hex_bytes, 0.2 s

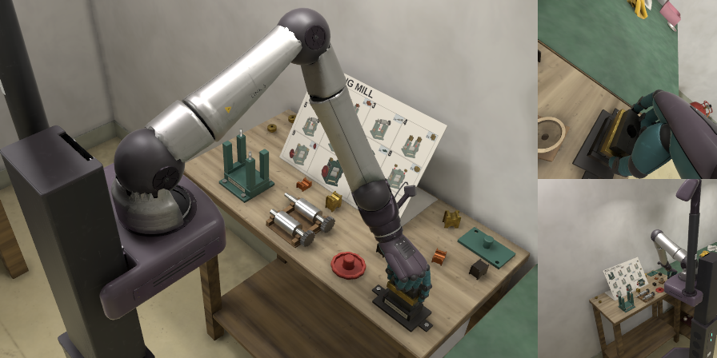R 295 1009 826, 0 100 0, 67 0 -74, 44, tips 15 8 124, 15 88 126, 6 45 62, -10 43 56, -22 42 51. Base. Camera 1085, 0 65 76, 100 0 0

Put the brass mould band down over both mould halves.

7F880A7D8800800800B27800800800800800800800800800800800800800800800800800800
